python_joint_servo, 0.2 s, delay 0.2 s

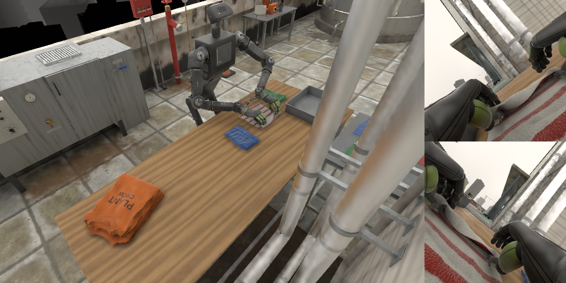R joints 28 29 -63 90 -49 -41 92, 568 -84 31, 68 11 -73, 71 17 68, 25, tips 15 27 124, 21 67 125, 4 66 125, -12 67 121, -28 69 109. L joints 50 32 -97 91 -43 -58 113, 566 76 39, 69 -13 -72, -70 14 -70, 13, tips 15 -31 124, 21 -59 126, 4 -59 125, -12 -54 122, -28 -56 109. Torso joints 462. Base. Camera 1288 -1254 1113, -54 49 -68, 70 71 -4
right.servo_j([0.481, 0.504, -1.106, 1.570, -0.854, -0.718, 1.612])
right.gripper.move(0.025)
right.move_thumb(0.015, 0.027, 0.124)
right.move_index(0.021, 0.067, 0.125)
right.move_middle(0.004, 0.066, 0.125)
right.move_ring(-0.012, 0.067, 0.121)
right.move_little(-0.028, 0.069, 0.109)
left.servo_j([0.876, 0.559, -1.685, 1.588, -0.744, -1.006, 1.978])
left.gripper.move(0.013)
left.move_thumb(0.015, -0.031, 0.124)
left.move_index(0.021, -0.059, 0.126)
left.move_middle(0.004, -0.059, 0.125)
left.move_ring(-0.012, -0.054, 0.122)
left.move_little(-0.028, -0.056, 0.109)
torso.move(0.462)
base.move(0.000, 0.000, 0.000)

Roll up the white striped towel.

right.servo_j([0.594, 0.532, -1.148, 1.614, -0.451, -0.759, 1.390])
right.gripper.move(0.033)
right.move_thumb(0.015, 0.022, 0.124)
right.move_index(0.021, 0.071, 0.125)
right.move_middle(0.004, 0.071, 0.125)
right.move_ring(-0.012, 0.071, 0.121)
right.move_little(-0.028, 0.073, 0.109)
left.gripper.move(0.000)
left.move_thumb(0.019, -0.063, 0.112)
left.move_index(0.020, -0.042, 0.119)
left.move_middle(0.005, -0.050, 0.121)
left.move_ring(-0.012, -0.053, 0.122)
left.move_little(-0.028, -0.055, 0.109)
